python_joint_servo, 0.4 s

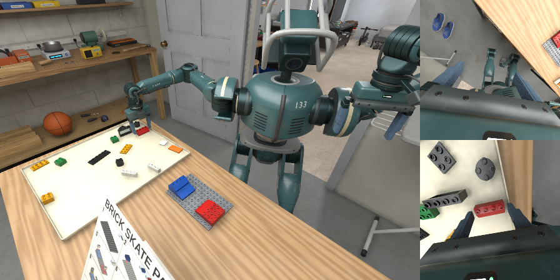R joints 86 139 -91 101 -88 86 83, 55 -646 30, -1 0 -100, -86 51 1, 74. L joints -19 135 62 111 -37 100 -121, 296 192 321, 0 0 -100, 0 -100 0, 110. Torso joints 268. Base. Camera 825 -71 626, -77 -21 -60, -26 97 0
right.servo_j([1.498, 2.421, -1.587, 1.770, -1.533, 1.505, 1.456])
right.gripper.move(0.074)
left.servo_j([-0.323, 2.359, 1.089, 1.938, -0.644, 1.746, -2.120])
left.gripper.move(0.110)
torso.move(0.268)
base.move(0.000, 0.000, 0.000)

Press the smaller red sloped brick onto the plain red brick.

right.servo_j([1.498, 2.424, -1.587, 1.774, -1.533, 1.504, 1.457])
right.gripper.move(0.023)
